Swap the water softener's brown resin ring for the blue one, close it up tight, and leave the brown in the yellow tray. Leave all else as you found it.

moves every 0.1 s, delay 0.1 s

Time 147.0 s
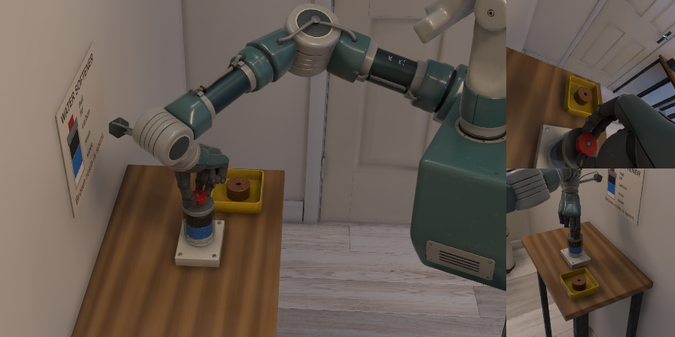C536 R479714521500600501545499589025t514526624i524566625m506566626r490543556l478542551e534653548

R502502499499468500500t500499500i500503500m500503500e501513516
R502501499499455500500t500498500i500503500m500503500
R502500499500446500500t500496499i500505500m500505499r500498503l501498502e514488527
R503500499500444500500t500496499i500503500r500497504l500499503
R503500498499444500500t500498500r500498507l501498505
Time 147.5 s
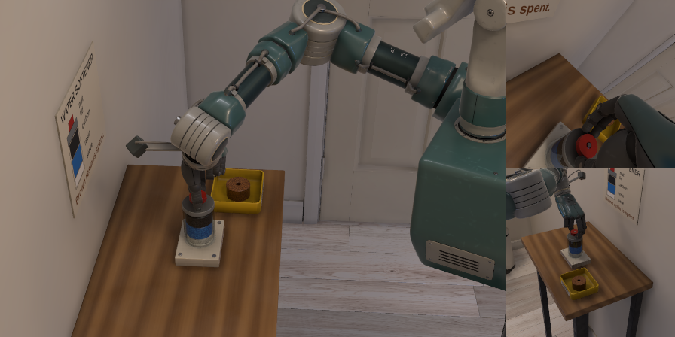C536 R479715522500600500482500598033t515522624i524570625m506570625r490542557l478542551e538651559

R502501498499443500500i500501500m500501500l500499504
R501501499499443500500r500500504
R502501498499444500500l500500502e527517543
R502501498499445500500r500500502
R501500498499448500500r500500502l501500502
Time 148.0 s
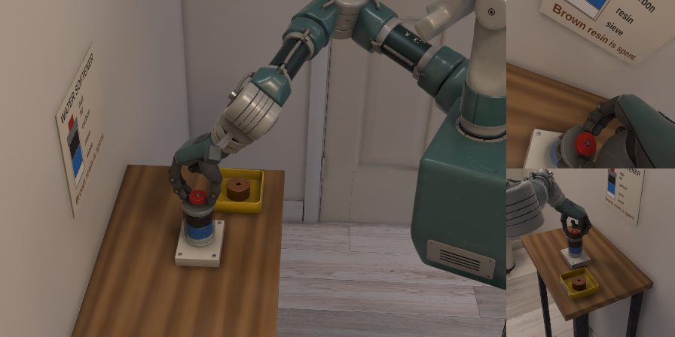C536 R480715522501600500406500535038t514520624i524572625m506573625r490540564l478540557e551651580

R501500498499451500500e516523524
R500500498499455500500
R500500498499457500500
R501501499499458500500
R501501499499458500500l500499501e490532499
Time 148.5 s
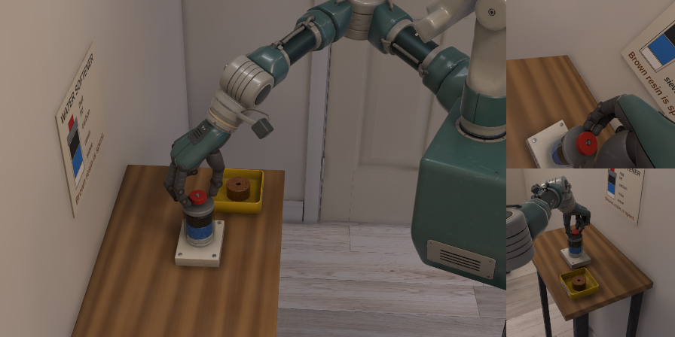C536 R480715521501600501414501450038t514520624i524573625m506573625r490540566l479540559e560660592

R501501498499458500500
R500501497499454500500
R501501498500449500500e466531472
R501501498500445500500
R501500498500443500500
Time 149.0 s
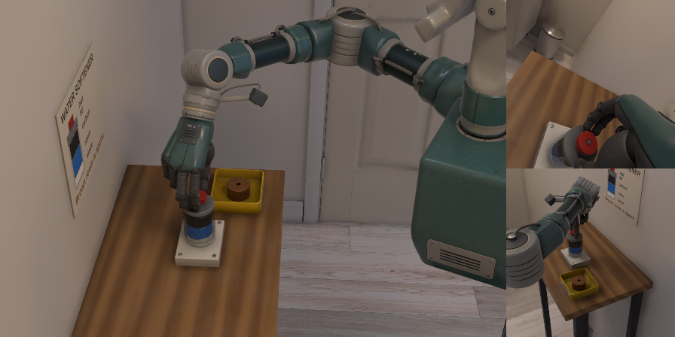C536 R479715522500600500478500403038t514520624i524573625m506573625r490540566l478539560e553673589

R502501498500443500500
R503500498500443500500e461498438
R504500497501451499500
R503499498501462500500e474488448
R503500499501477500500
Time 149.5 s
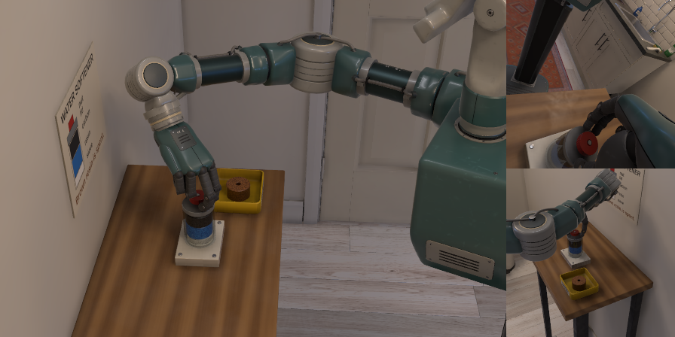C536 R480715521500600499569499428038t514520624i524573625m506573625r490540566l478539560e537675567

hold
hold
hold
hold
Rt501504500i500498500m500497500
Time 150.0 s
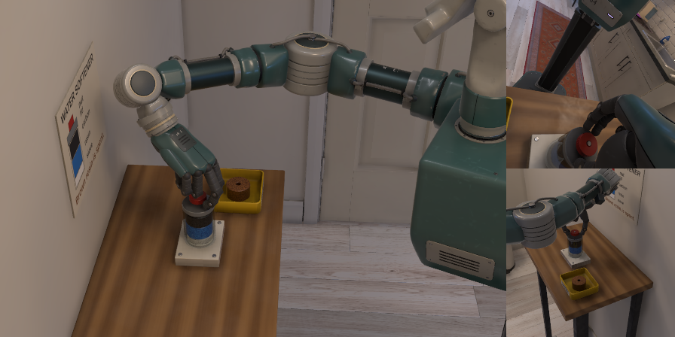C536 R480715521500600500582499443038t514520624i524573625m506573625r490540566l478539560e535672562

Rt501505500i500497500m500496500
R503501499501502500500t500505500i500497500m500496500
R503501499500504500500t500504500i500496500m500496500
R503501499500506501500t500504500m500496500
R503501498500510501500i500497500m500496500
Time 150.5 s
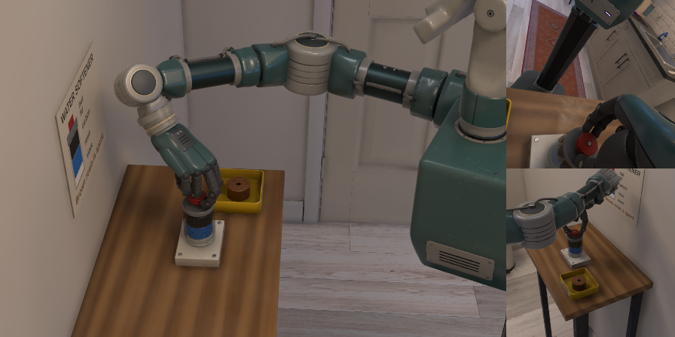C536 R480714521501600500580500440028t515526624i524568625m506568625r490540566l478539560e535672562

R502501498500519500500t501508498m500497499e501505502
R502502498500530500500t503525491i499490497m499489495r500500497l501501498
R502502499501542500500t505539483i498483494m499483492e514505525
R502501499501550501500t504535485i498484495r500500497l501500497
R502500499500554501500r500500497l501500497e525500534
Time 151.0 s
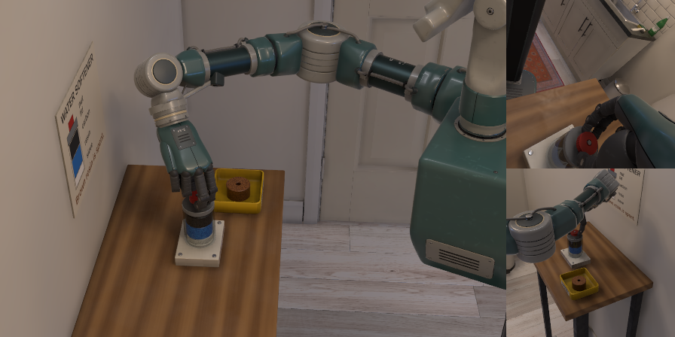C536 R480715522500600501539501408022t514529624i524566624m506567624r490540564l479539558e541672574

R502500498500555501500t505531487i497486496m499484494r500500497
R501500498500555501500t506527490i497488497m500487496r500500497l500500498e525486524
R501500498500553501500t506522492i498490497m500489496r500500497l500500498e521474515
R501501498500548500500t505519494i498492498m500491497l500500498e514466504
R501501498500542500500t503516495i498493498m500492497r500501497l500501498
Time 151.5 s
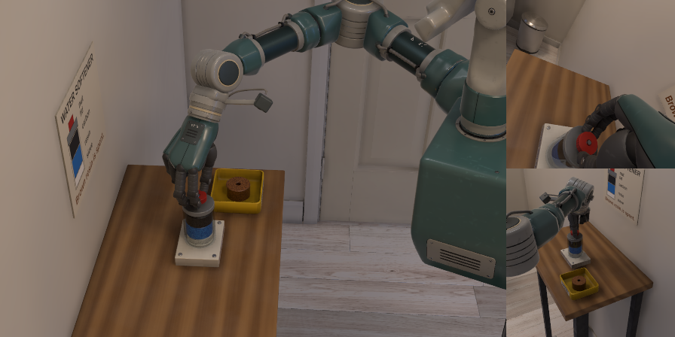C536 R480715522500600500446500416023t515529624i524566625m506567625r490540559l479539554e558663591

R501501498501539500500t503515496l500501498
R501501498501538500500t502514496i499493498
R502501498501538500500t502515496r500501499l500501499
R502501498500539500500t502519495i499492498m500491497l500501499e487490482
R501501498500543500500t502521493i498490497m499490496r500501499e480512489
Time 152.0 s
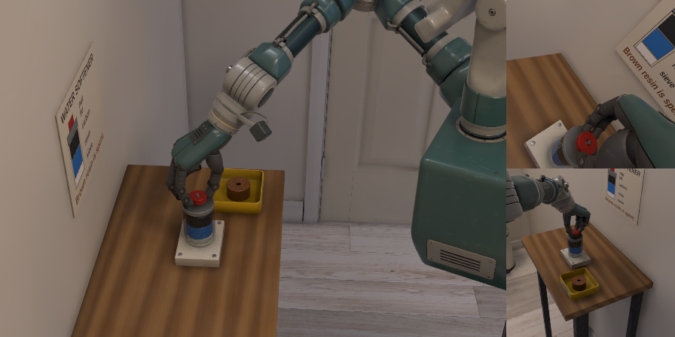C536 R480715521500600501405500470023t515528624i524567625m506567625r490541557l478541552e562641585

R501501499500548500500m499489496r499501499
R500501499500552500500r499501499
R500500499501555500500m500490497r500501499
R500501500501556499500e468502456
R500501500501556499500
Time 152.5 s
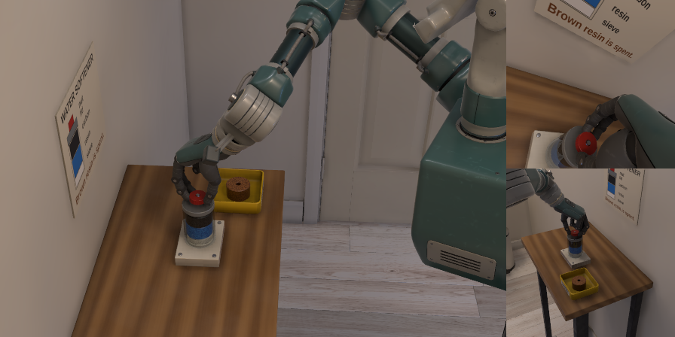C536 R480715521499600500418500557023t516528624i524566625m506566625r490542556l478541551e552639572

R500500500501556500500
R500500500500556500500e467539473
R500500500500556500500e466561483
R501500501500555499500t504521493i499493498m500492496
R502500501500548499500t505520494m500492497e483528475
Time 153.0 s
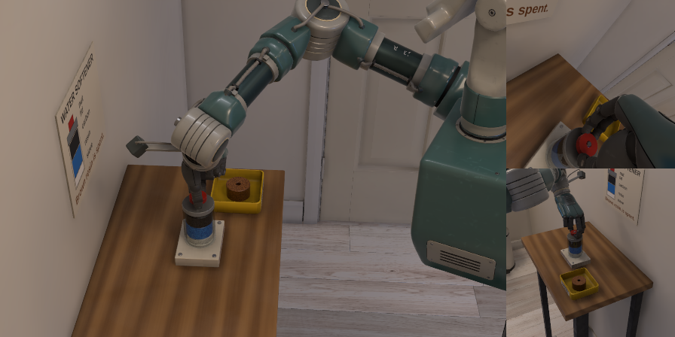C536 R479715521500600500504500600023t513527624i523565624m506566625r490543556l478541551e537649556

R503500500500537500500t505520494i499495498m500493497e490508475
R503500500500522501500
hold
R502500501t504522493i499492498m500491496
Rt504524492i499491498m500490496
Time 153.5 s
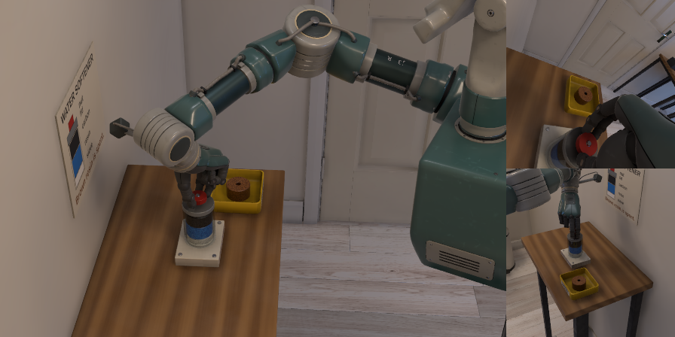C536 R479715521500600501547500588023t514528624i524565625m506566625r490543556l478541551e533654548

Rt504521494i499492498m500491497
R502500501499499499500t501509498i499497499m500496499
R502501501499496499500t500499500i500501500m500501500
R502501501499487500500t500499500i500502500m500501500
R502501500499477500500t500499500i500502500m500502500e499511509
R502501500499464500500t500499500i500503500m500503500e502513519
R502502499500452500500t500497499i500504500m500505500r500500501
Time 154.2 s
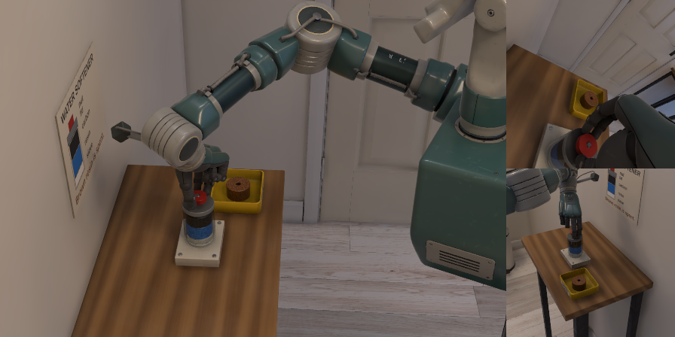C536 R479715521500600500530500595028t515524625i524567625m506567625r490543556l478541551e534654551

R502500499500445500500t500496499i500504500r500497503l501498503e515491530
R503500498499443500500r500498506l501498505
R502501498499443500500t500499500r500499504l500499504
R502501498499444500500i500501501r500500506l500500502
R502501498500444500500l500500502
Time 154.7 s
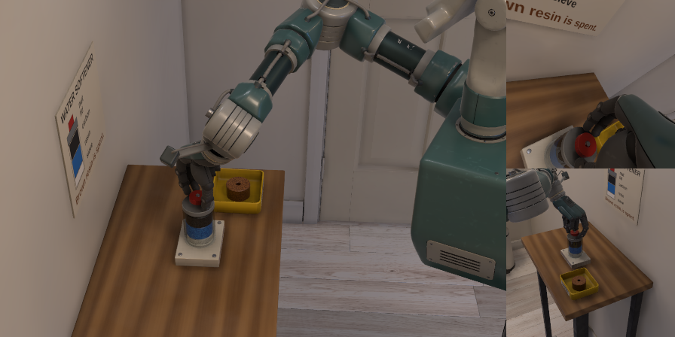C536 R480715521500600500439500579037t515520624i524572625m506572625r490540561l479539555e543650569

R502501498499444500500r500500504e527519543
R501500498499446500500m501501500l500500502
R501500499499449500500l500500502
R501501498499452500500
R500501498499455500500
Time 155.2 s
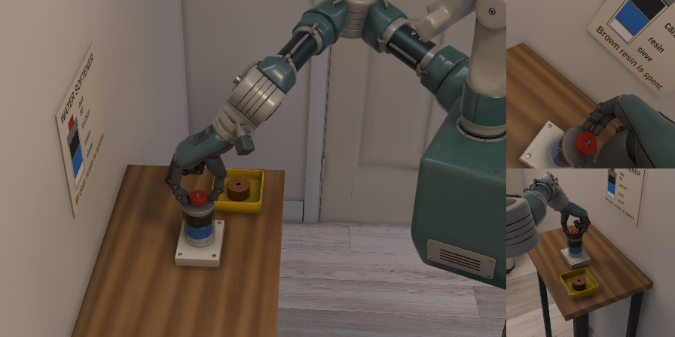C536 R480715522500600501400500491037t515521624i524573626m506573625r490540566l478539558e557656589

R500500498499457500500l501500501
R501501499499458500500e494527501
R501501499499458500500
R500500498499457500500e479530487
R501501498500453500500
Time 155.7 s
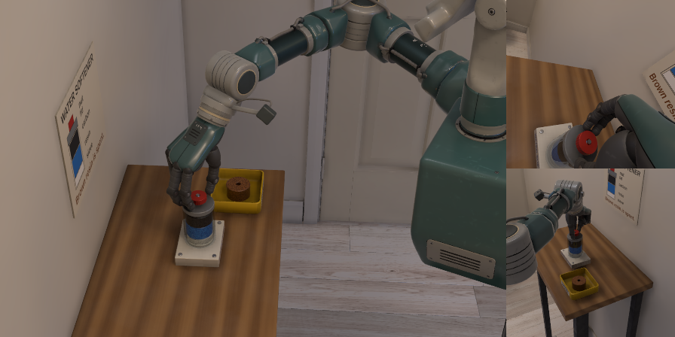C536 R480715522500600500436500423037t515521624i524573626m507573625r490540566l479539559e559667593

R501500498500448500500
R502501498500444500500e459521458
R502501497500443500500
R502500497500443500500e457503441
R503500497500444500500
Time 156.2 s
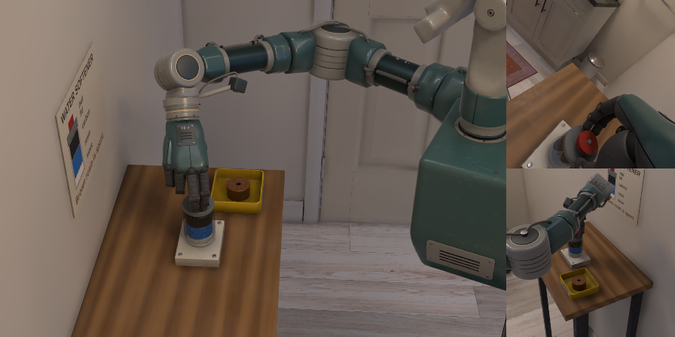C536 R479715522500600500524500403037t515521624i524573626m507573625r490540566l479539559e545676580

R503500498501454500500e469493443
R504501499501466499500e479490453
R503500500502482500500e484492465
R503500499
R503500499501499500500
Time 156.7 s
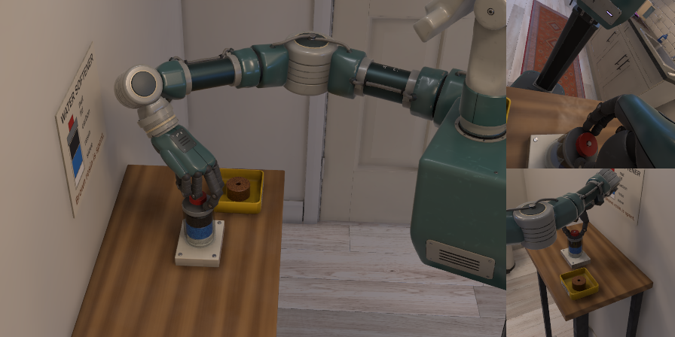C536 R480715521500600499582499443037t515521624i524573626m507573625r490540566l479539559e535672562

R503501499
hold
hold
hold
Rt500504501i500494500m500495500
R503501499500501501500
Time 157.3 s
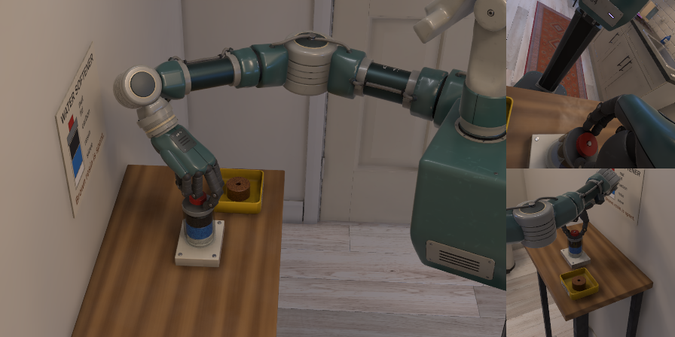C536 R480715521501600500582500443037t515521624i524572626m507573625r490540566l479539559e535671562

R503501499500502501500t500504500i500494500m500495500
R502501499500504500500t500506500m500495500
R502501498500506500500t501511497i499494498m499496498r500500499l500500499
R502501498501510500500t502523493i498488496m499490496r500500497l500500498
R503501499501519500500t503530488i498484494m499486494l500500497
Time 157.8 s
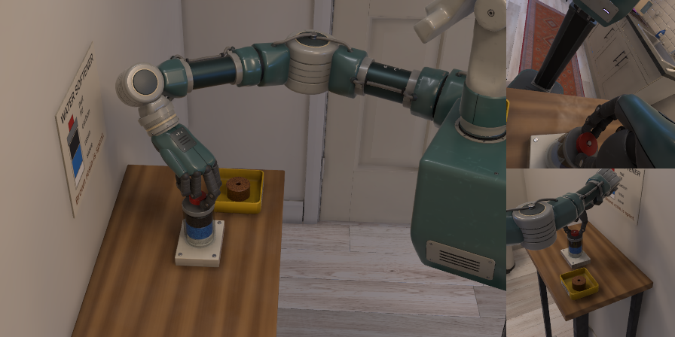C536 R480715521500600500578500438024t515527624i524566625m506567625r490540565l479539559e535672563

R502501498500530500500t503527490i498485495r500500497e506506513
R502501498500542501500t503527490i498484495r500500497l501500498
R502500498501550501500i497485495l501501498e520504532
R501500499500554501500t503524492i497487496m500489496r500500497l500501498
R501500499500555501500t503520493i498489497m500491497l500500498e527495531
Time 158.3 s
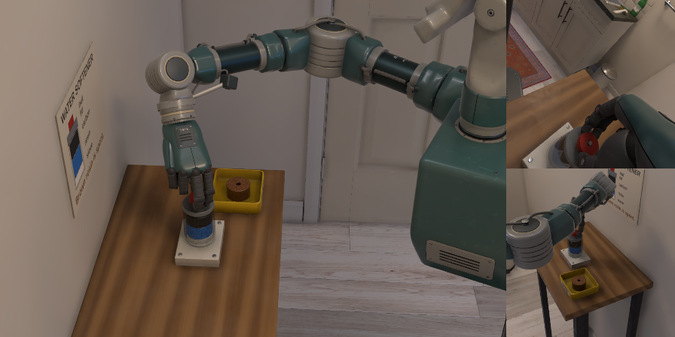C536 R480715521500600501521501402022t514529624i524565625m506566624r491540561l479540555e544672579

R500500499500555501500t503517495i499491498m500492498r499500497l500500498
R500501498500553500500t503513496i499492498m500494498l500501498e520473514
R501501498500548500500t502511497i498493498r500501498l500501498
R501501498501542500500t501510497m500495498
R501501498500539500500t501511497i498492498m500494498r500501499l500501499e502467489
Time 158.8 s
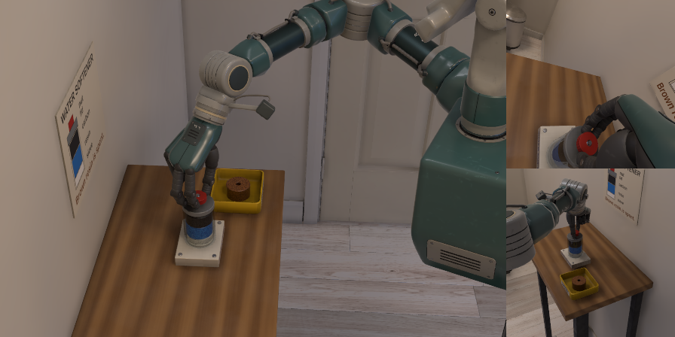C536 R480715521500600500434500425023t515528624i524565625m506567625r490541557l479541552e560658592

R501501499500538500500t502516496i498490498m500492498r499501499
R501501499501538500500t502521494i498488497m500491497
R501501499501539500500t502522493i498487496m499490496r500502499e486494484
R501501499501544500500t502519494i498488496m499491497e478516490
R501501500500550500500t501515496i499490497m500493498
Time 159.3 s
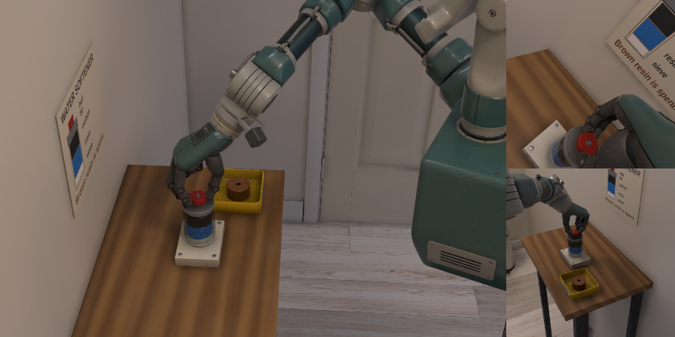C536 R480715521500600500401500484023t515528624i524565626m506566625r490543556l478542551e561640584

R501501500500554500500t501514496i499491497m500494498
R501501499501556500500t499514496m500495498
R500501499501556499500t499513497i498492498e467502455
R501500500501556499500i498493498m500496499
R501500500501556500500t501514496
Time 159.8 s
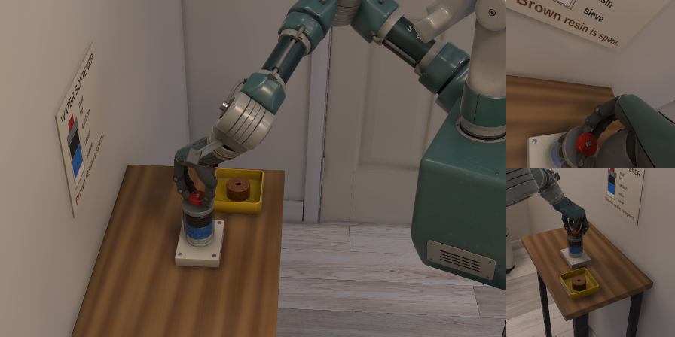C536 R479715521500600500432500573023t515527624i524564625m506566625r490543556l478542551e548640568

R501500500501556500500e469535469
R501500500500555500500t501513497i499495499m500497499e469555480
R502501501500554499500
R503501501500546499500t503512497e483527475
R503500499500535500500i499496499e490508475
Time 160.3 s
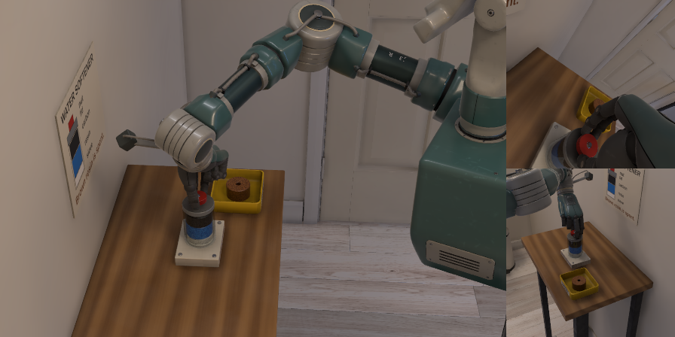C536 R479715521500600500524500597024t513526624i524564625m506566625r490543556l478542551e535654553

R503500499500520501500t503511498m500497499
R503500500499508500500
Rt503511497
R502500500500500500500
Rt502508498i499496499m500498499
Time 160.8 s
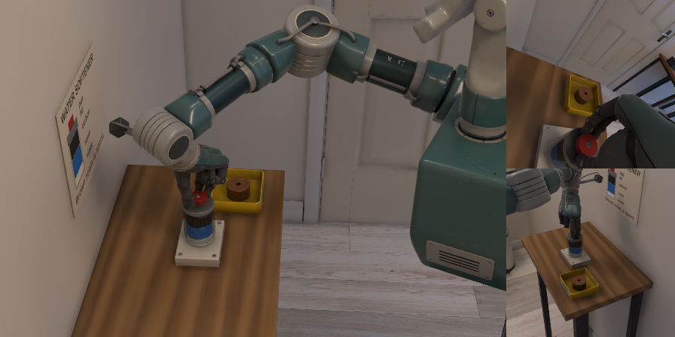C536 R479715521500600500547500588024t514526624i524564626m506566625r490543556l478542551e533654548

R502501500500498500500t500503500i500499500m500499500
R502501500500495500500t500499500i500501500m500501500
R503501499500487500500t500499500i500501500
R502502499499476500500t500499500i500502500m500502500e499513511
R502501499499462500500t500498500i500503500m500503500e502514521
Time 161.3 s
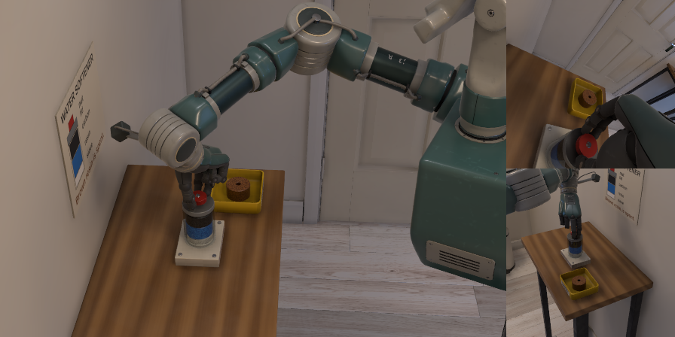C536 R479715521500600501534499594027t514524625i524566626m506567625r490543556l478542551e534653549

R502501499499451500500t500495500i500506500m500505500r500499501l500500501
R502501499500445500500t500495500i500506500r500498504l501498503e515490529
R503500498500443500500t501498500l501497504
R503500498500443500500r500499506l500499504
R502500498499444500500l500499503
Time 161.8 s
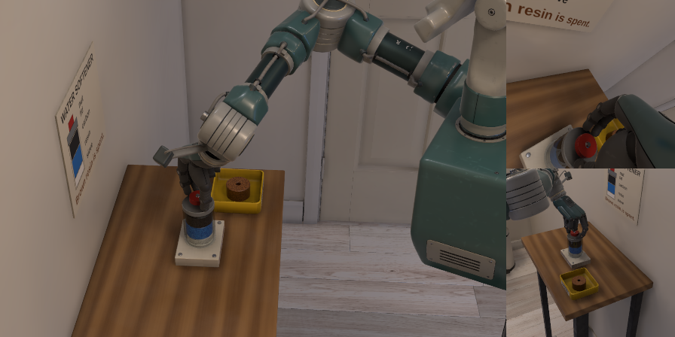C536 R480715521500600500445500584038t515520625i524573626m506573625r490541560l479540554e541650564

R501501499499444500500t500501500r500500502
R501501498499444500500r500500502l500500502
R502501498499446500500e525522536
R502501498499449500500r500500502l501500502
R501500498499453500500r500500502
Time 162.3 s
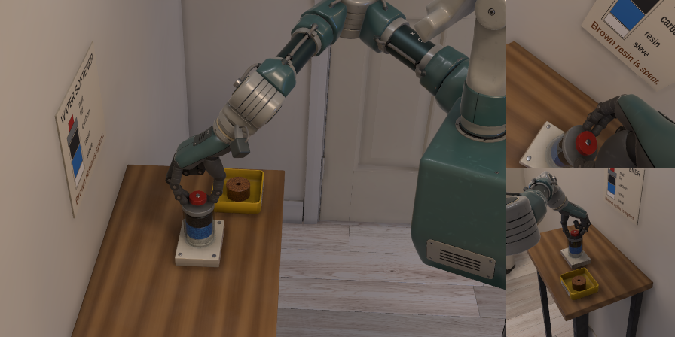C536 R480715522500600501400500498037t515521625i524573626m506573625r490541564l478540558e555655586

R500500499499456500500
R500501499499458500500r500499501l500500501
R500501499499458500500e492528500
R501501498499458500500
R501500497500456500500
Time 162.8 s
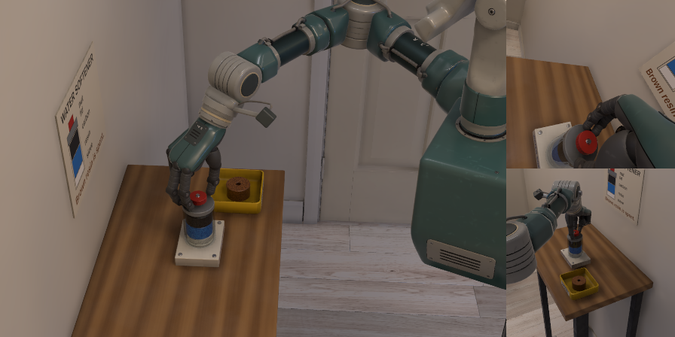C536 R480715522500600500431500427037t515521625i524573626m506573625r490540566l479539560e560664594

R501501498500452500500e471532478
R501501498500447500500
R501501498500444500500
R502500497500443500500
R502500497500443500500
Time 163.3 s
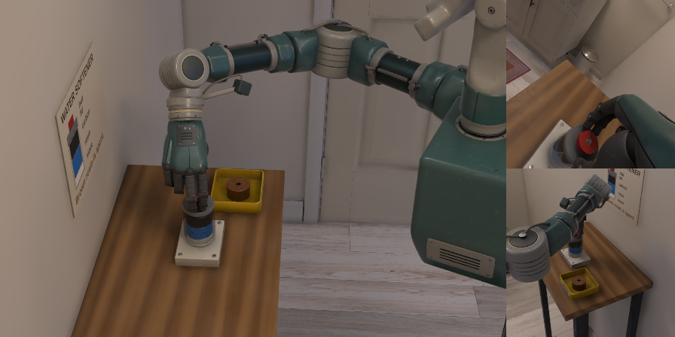C536 R479715522500600500516500401037t515521625i524573626m506573625r490540566l479539560e548676584

R503501498500445500500
R504501498501455499500
R504500499501468499500
R503500499502483500500e486484467
hold
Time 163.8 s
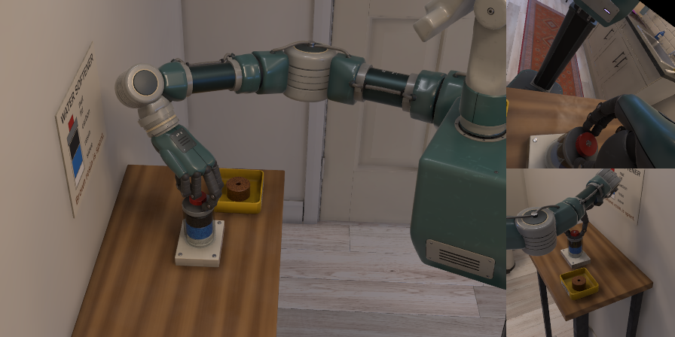C536 R480715521501600499581498442037t515521625i524573626m506573625r490540566l479539560e535676563

hold
R503501499500500500500
hold
Rt500504500i500495500m500496500
Rt500506500i500494500m500491500
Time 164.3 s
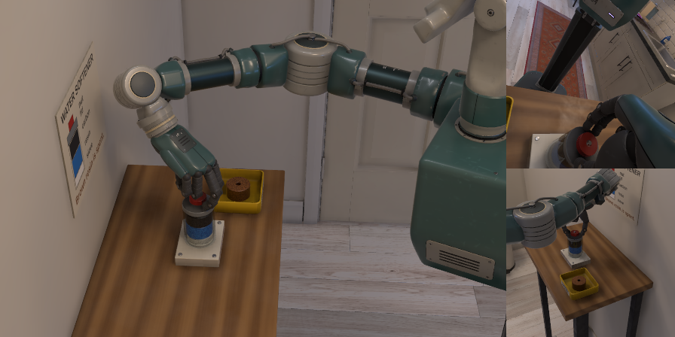C536 R480715521500600500582499443037t515521625i524573626m506573625r490540566l479539560e535672562

R503501499501501500500i500494500m500495500
R503501499500503500500t500505500i500493500m500495500
R503501499500504501500t500501499i500498499m500498499
R503502499500506501500t502520494i498490497m499489496r500500498l500500499
R502502499501511500500t504533487i497484494m499483492r500500497l501500497
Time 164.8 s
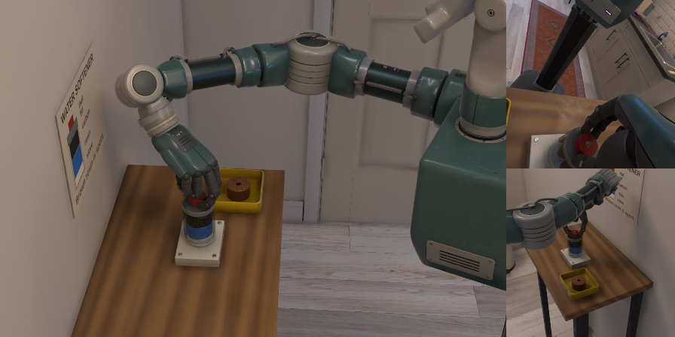C536 R480715521500600500580500440026t515525624i524566626m506567626r490540566l479539560e535672563

R502501499500521500500t504533487
R502501498500531500500i498483494m500482492r500500497l501500497e508505515
R501501498500542501500r500500497
R501500498501550501500l500500498
R501501499500555501500t503534486m499481492r500500497l500500498e525501534
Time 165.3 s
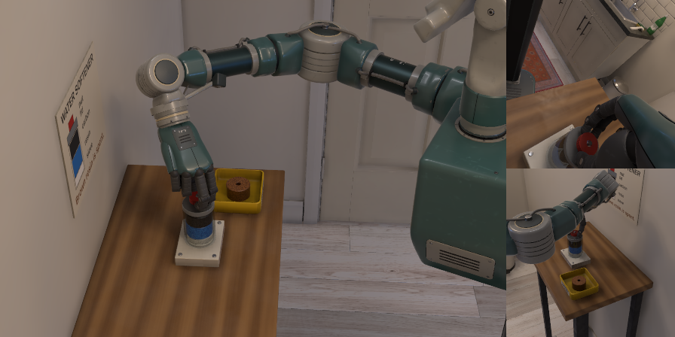C536 R480715521500600500538500407022t516528624i525564625m507566625r491540561l479539556e541672574

R500501499500555500500t503535485i496483494l500500498
R500501499501554500500t503536484m498480491r500501497l500501498e525485523
R500501499501552501500t503533486i496484494m498481492l500501498e520474514
R501501499501547501500t503532487i497484495m498482493r499501498e514466504
R500501499500542500500
